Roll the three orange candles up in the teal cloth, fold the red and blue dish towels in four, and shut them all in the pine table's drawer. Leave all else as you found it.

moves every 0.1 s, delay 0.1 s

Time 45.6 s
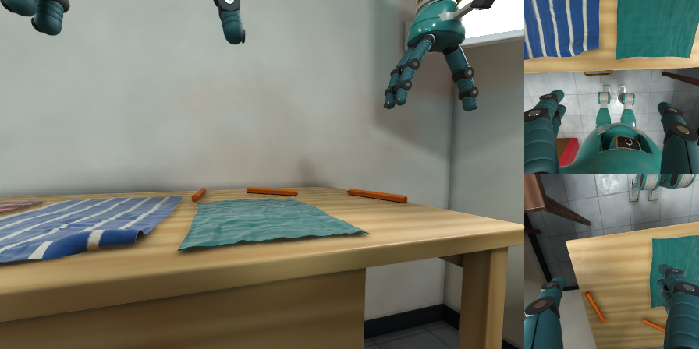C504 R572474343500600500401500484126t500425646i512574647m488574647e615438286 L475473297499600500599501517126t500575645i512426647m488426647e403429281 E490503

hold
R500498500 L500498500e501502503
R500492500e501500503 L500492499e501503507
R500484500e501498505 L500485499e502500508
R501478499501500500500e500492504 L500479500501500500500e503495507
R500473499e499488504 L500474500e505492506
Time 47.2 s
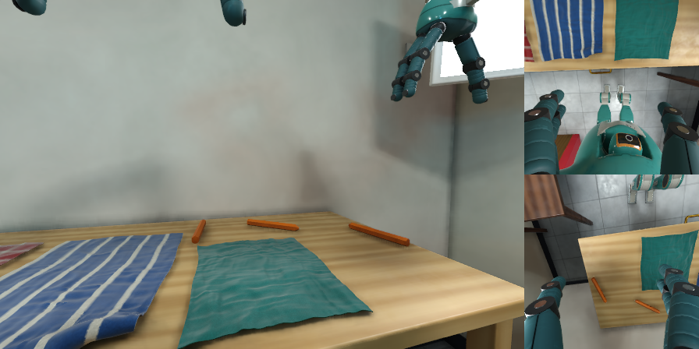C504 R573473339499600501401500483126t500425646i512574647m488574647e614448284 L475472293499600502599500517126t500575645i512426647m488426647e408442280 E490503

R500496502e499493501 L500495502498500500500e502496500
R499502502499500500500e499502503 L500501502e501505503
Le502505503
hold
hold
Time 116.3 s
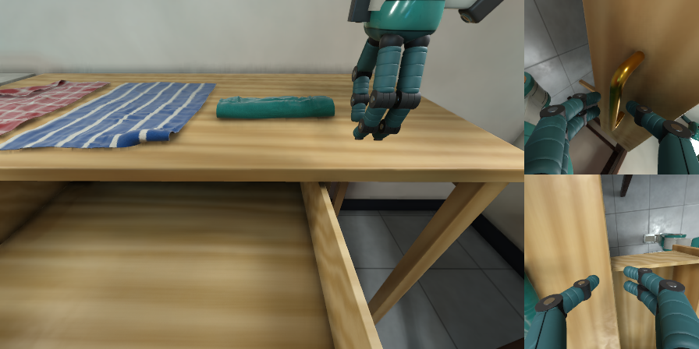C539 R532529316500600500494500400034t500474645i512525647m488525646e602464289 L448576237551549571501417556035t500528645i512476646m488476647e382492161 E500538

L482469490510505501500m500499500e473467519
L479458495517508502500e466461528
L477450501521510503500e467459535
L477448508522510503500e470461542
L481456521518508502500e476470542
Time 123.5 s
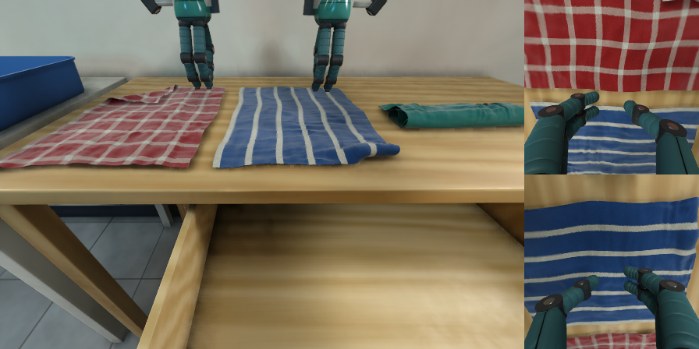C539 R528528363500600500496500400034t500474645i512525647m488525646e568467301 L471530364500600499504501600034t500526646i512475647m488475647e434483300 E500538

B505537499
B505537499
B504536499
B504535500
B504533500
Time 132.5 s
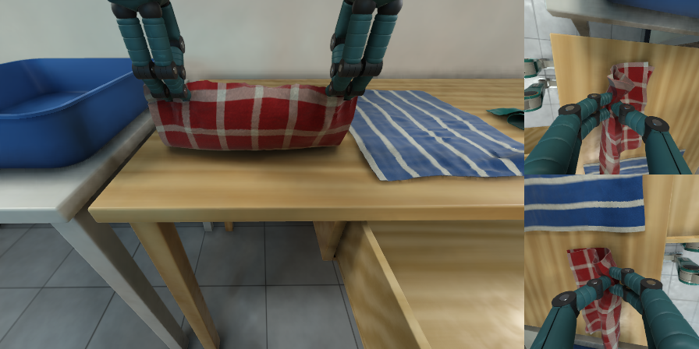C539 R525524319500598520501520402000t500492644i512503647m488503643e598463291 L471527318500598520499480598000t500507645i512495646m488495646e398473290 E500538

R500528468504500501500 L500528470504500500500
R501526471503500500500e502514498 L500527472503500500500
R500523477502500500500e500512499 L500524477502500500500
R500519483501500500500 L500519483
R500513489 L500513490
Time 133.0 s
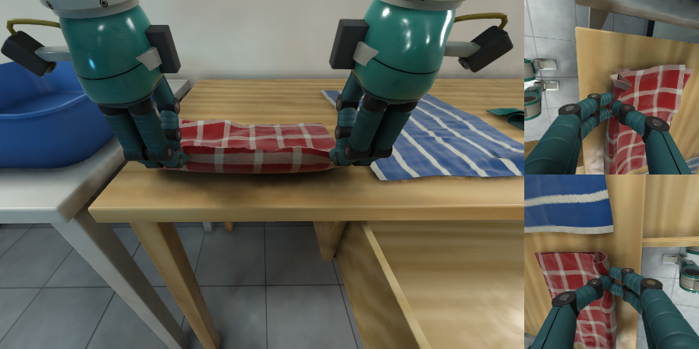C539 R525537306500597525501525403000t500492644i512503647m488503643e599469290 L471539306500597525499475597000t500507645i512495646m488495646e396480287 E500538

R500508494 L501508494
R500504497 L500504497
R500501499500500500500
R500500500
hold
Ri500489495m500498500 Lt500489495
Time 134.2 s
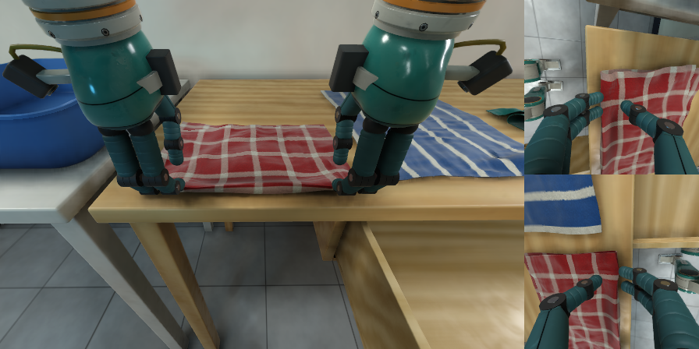C539 R525540303500598522501522402036t500473646i512525647m488526647e599472290 L471542303500598521499479598035t500527646i512475647m488475647e396483286 E500538

R500499500496500500500 L501499500496500500500
R500500500495500500500 L500500499495500500500
R500500498494500500500 L500500498494500500500
R500500496493500499500 L500500496493500500500
R500499494492500499500 L500499494492500500500
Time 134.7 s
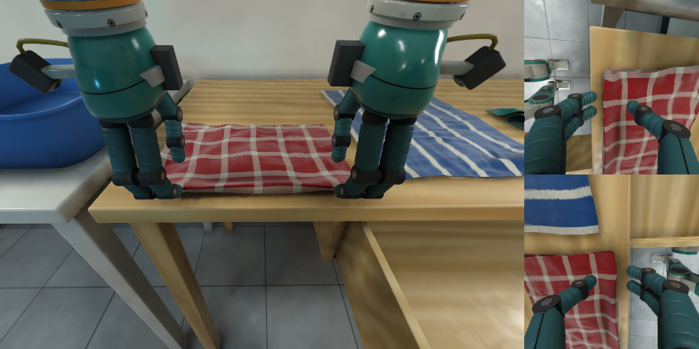C539 R525539303499599514501514401042t500470645i512529647m488529647e599471290 L471542302500599514499486599042t500530646i512471647m488471647e397482287 E500538

R500496494492500500500 L500497494492500500500
R500490498493501500500 L501490499493501500500
R500484502495503500500 L501483505496502500500e502487505
R497482504498508500500 L503480515498507500500
R494485502500514500500 L505482524499514500500
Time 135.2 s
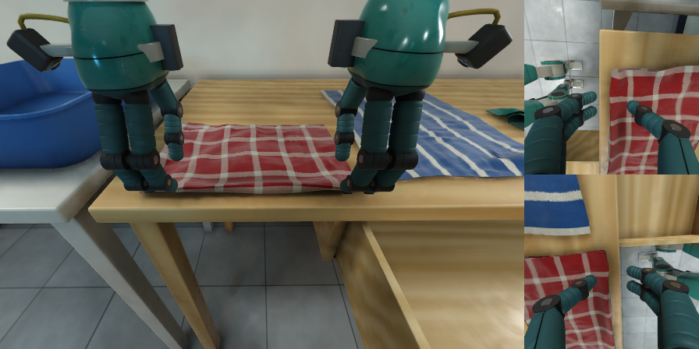C539 R525535301500600501499501400042t500470645i512529647m488529647e599469290 L472537301500600501501499600042t500530646i512471647m488471647e398479288 E500538

R491491498500521500500e493494504 L509487533500522500500
R489496495500527500500 L511491538500527500500
R486499495500530500500 L514494538500530500500
R484500497499531500500 L516497536501531500500
R482500499499531500500 L518498532501531500500
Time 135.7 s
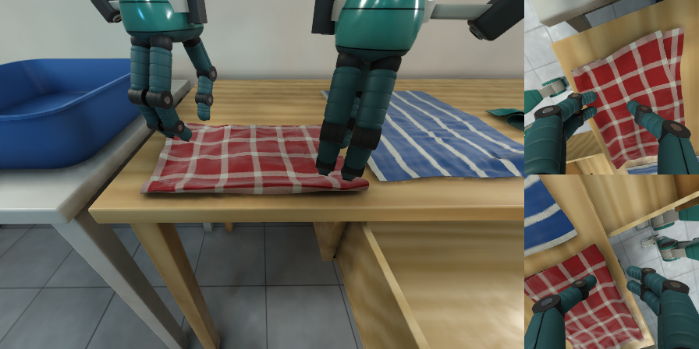C539 R519531300500600501459501409042t500470645i512529647m488529647e594468293 L477531318500600500541500591042t500530646i512471647m488471647e406474294 E500538

R480500501500531500500 L519499529501531500500
R480500503500530500500 L520500526501531500500
R480500506500530500500 L520500523501531500500
R479500509500531500500e480501507 L520499520501531500500
R480500511500529500500 L519500517501529500500
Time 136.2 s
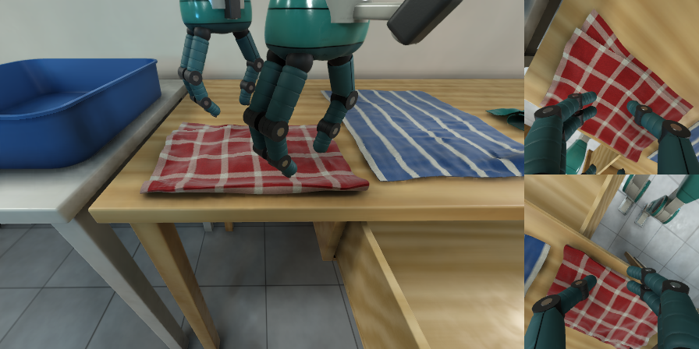C539 R509531301500600500416500446042t500470645i512529647m488529647e584471297 L487531334500600500584500554042t500530646i512471647m488471647e420473299 E500538

R486500509500521500500 L514500511501521500500
R491500506500513500500 L509500506501513500500
R494500504501509500500 L506500504500509500500
R494500504501508501500 L505500503500508500500
R490499503501506501500e491527498 L505500503500508500500
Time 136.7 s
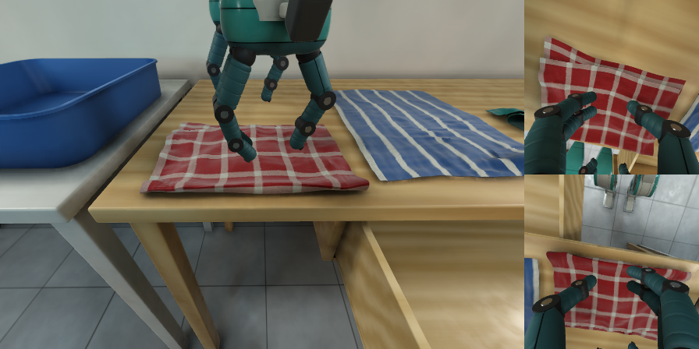C539 R502531305501600500402501479042t500470645i512529647m488529647e576471299 L494531339499600500598500522042t500530646i512471647m488471647e429471301 E500538

R490499504501506500500e482569489 L505500504500508500500
R497501505500510500500e481576482 L506500504500509500500
R499501507500512500500e482552484 L507500504501510500500
R497500506500510500500e483530488 L506499504501508500500
Re489516494 L503500502500504500500
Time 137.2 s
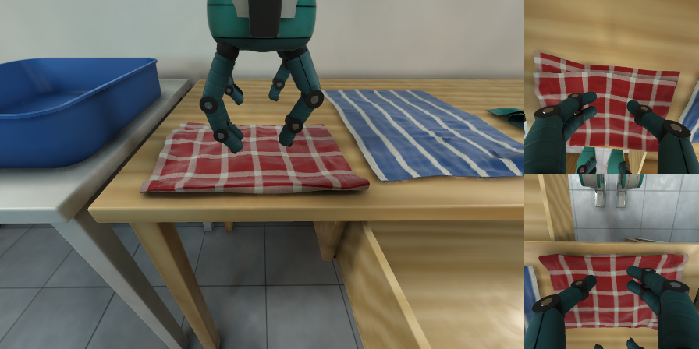C539 R499530307500600501400500495042t500470645i512529647m488529647e569496294 L497530341499600501600500505042t500530646i512471647m488471647e433471301 E500538

hold
hold
L500500500
R499503499 L498504500
R497510499e501497501 L496512499
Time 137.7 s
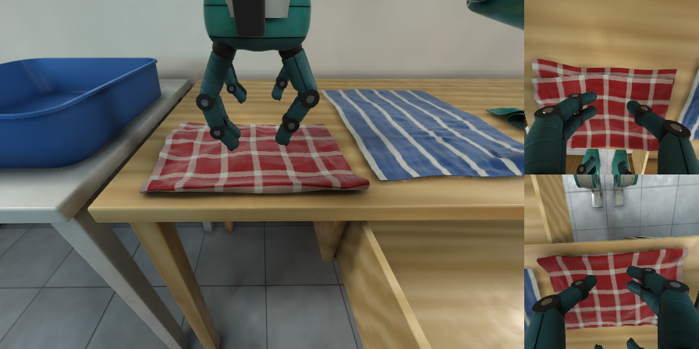C539 R498531308500600500400500499042t500470645i512529647m488529647e566500292 L498530342499600501600500501042t500530646i512471647m488471647e434471302 E500538

R494518500500499500500e501498501 L493522499
R492524501500498500500 L491530499499499499500
R492527500 L491532499
R495525500 L494527499
R499519500 L498520499
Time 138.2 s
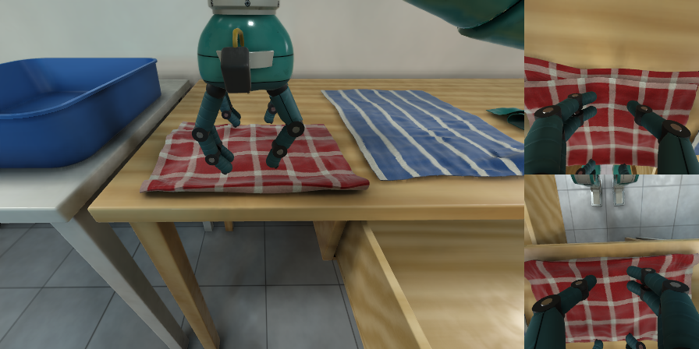C539 R495541308500600500400500497042t500470645i512529647m488529647e566502291 L494542341500600500600500502042t500530646i512471647m488471647e431477300 E500538

R500511500500500500500 L500512500
R500506499 L500506500
hold
R500504500
hold
Ri500503501 Lm500499501
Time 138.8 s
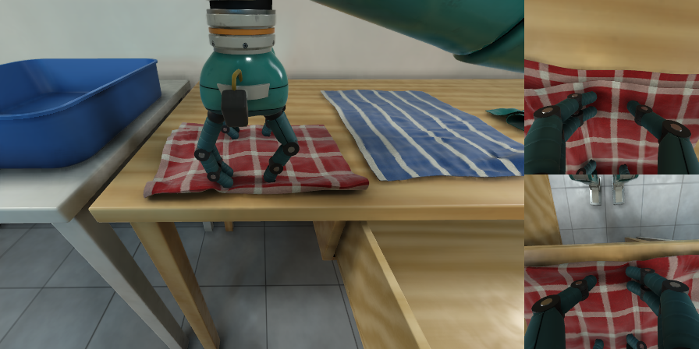C539 R495546308500600501400500497041t500470645i512527646m488529646e566504291 L493547341500600500600500502042t500531646i512471646m488471646e432480300 E500538

Rt500504500i500497501m500495500 Lt500494500i500504501m500504501
R500506500 L500507500
Rt500504500i500496501 Lm500505500
R500507500t500504500i500496500m500496500 L501508500t500494500i500505500m500505500
Rt500504500i500496500m500496500 Lt500494500i500505500m500505500
Rt500499500i500496500m500496500
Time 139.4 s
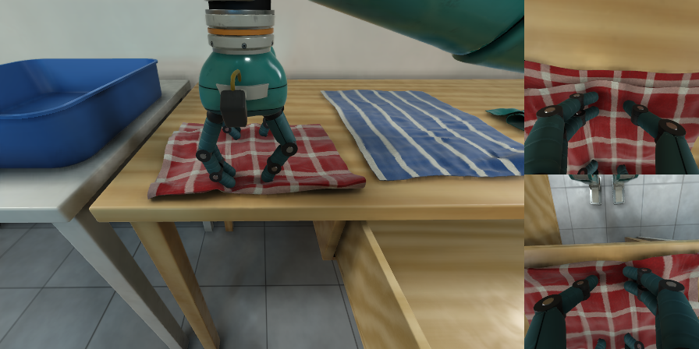C538 R494546308500600501400500497033t500473645i512523646m488524646e565504291 L494547342500600500600500502030t500523646i512475646m488476646e432480300 E500538

R501508500i500496500m500496500 Lt500494499i500504500m500504500
Ri500496501m500496501 Lt500494500i500504501m500504501
R502507500 L499509500
R502507500t500499501i500496501m500496501 Lt500495500i500504500m500504500
Ri500495500m500495500 Lt500495500i500504500m500504500
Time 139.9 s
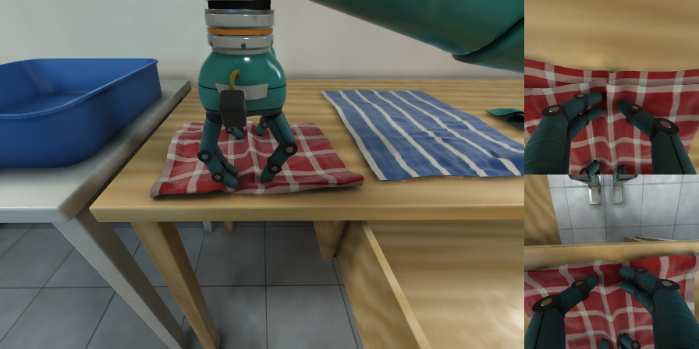C538 R494546309500600501400500497031t500471645i512519646m488520647e566504291 L494547342500600500600500502019t500516646i512479646m488480646e432480300 E500538

R502508500i500495500m500495500 L500508500t500495500i500504500m500504500
Ri500495500m500495500 Lt500498500i500504501m500504501
R502508500i500496500m500495500 Lt500501500m500504501
Ri500496500m500496500 L499509500i500504501m500504501
Ri500496500m500496500 Li500504500m500504500
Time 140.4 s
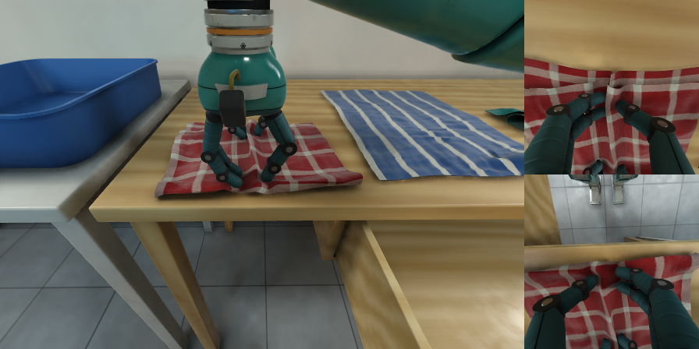C538 R494546308500600501400500497025t500471645i512513646m488514646e565504291 L494547342500600500600500502012t500514645i512484646m488485646e431480300 E500538

Rm500496501 Li500504500m500504500
Ri500497501m500496501 Li500504500m500504500
Ri500497501m500496501
Ri500496500m500495500 Li500503501m500503501
Ri500496500m500495500 Li500503501m500503501
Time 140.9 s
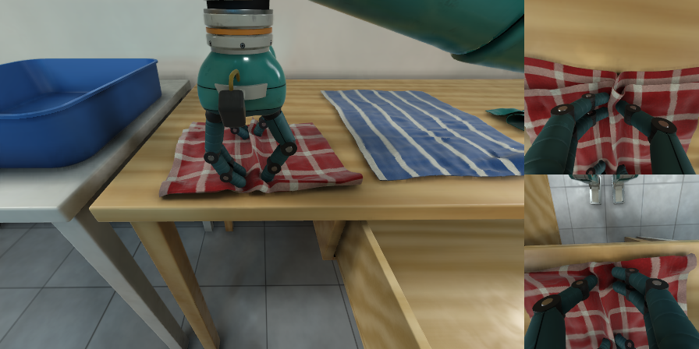C538 R494546308500600501400500497020t500471645i512508646m488508647e565504291 L494547342501600500600499502008t500514645i512489646m488490646e431480300 E500538

Ri500496500m500495500 Li500503501m500503501
R502509500m500496500 Li500501500m500499500
Ri500497501m500496501 Lt500492497i500504498m500504498
Ri500499501m500499501 Lt500484493i500511495m500511495
R502508500t500508498i500496498m500496498 Lt500478489i500516493m500516493
